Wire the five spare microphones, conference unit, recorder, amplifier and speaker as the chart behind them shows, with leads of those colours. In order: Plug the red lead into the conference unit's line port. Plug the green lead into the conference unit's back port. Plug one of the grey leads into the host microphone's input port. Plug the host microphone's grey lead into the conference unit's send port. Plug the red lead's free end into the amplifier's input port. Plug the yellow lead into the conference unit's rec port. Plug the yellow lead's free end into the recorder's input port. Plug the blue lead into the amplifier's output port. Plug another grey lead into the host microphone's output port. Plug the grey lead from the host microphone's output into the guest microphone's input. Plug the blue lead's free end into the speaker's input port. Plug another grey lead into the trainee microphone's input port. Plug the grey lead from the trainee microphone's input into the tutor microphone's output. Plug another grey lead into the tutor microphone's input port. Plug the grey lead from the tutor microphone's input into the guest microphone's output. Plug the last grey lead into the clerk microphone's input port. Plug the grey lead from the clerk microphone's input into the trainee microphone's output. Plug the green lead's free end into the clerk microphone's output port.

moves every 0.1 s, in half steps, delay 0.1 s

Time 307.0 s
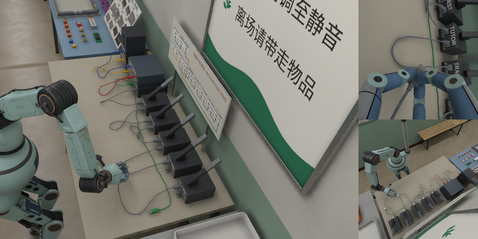C544 R478820498548555569587458473007t500487646i504502642m487510646e421708483

R550494518500562500500t500511494m511486491
R572504519498558500500t500513493i495498497m513484490
R584514519498554500500t500514493i493497496m515483489
R590520517500550500500t500515492i493497495m516483488
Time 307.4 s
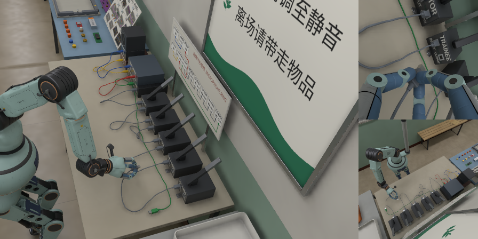C544 R492821501572556542568458440007t500487646i504502642m486509646e422705495

R590526515500534500500
R592530515498518500500i494497496
R586530517498514500500
R576530521500516500500
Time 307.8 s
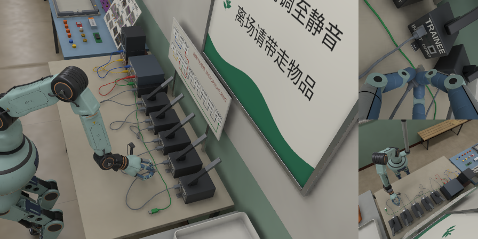C544 R511828504577557527556459428006t500487646i503502642m486509646e430712502

R556526522500514498500
R534516516500510498500
R516508508500506498500
R506502502t499511494i501501501m511485491
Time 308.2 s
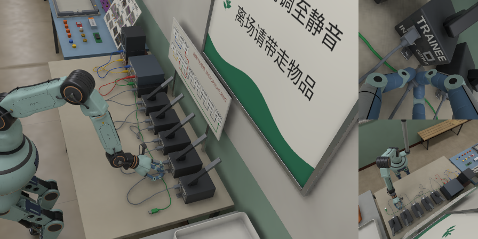C544 R519832506579557521550459424006t500487646i503502642m486509646e433717505

Rt499511494
Rt499512494
Rt499512494i501501501
R502500502
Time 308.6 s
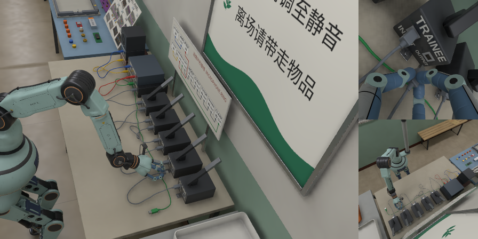C544 R520832506580557521550458424007t500487646i504503642m486509646e434718506

R506498504500496496500
R510494506500492492500
R512494506502490490500
R512494506502490490500
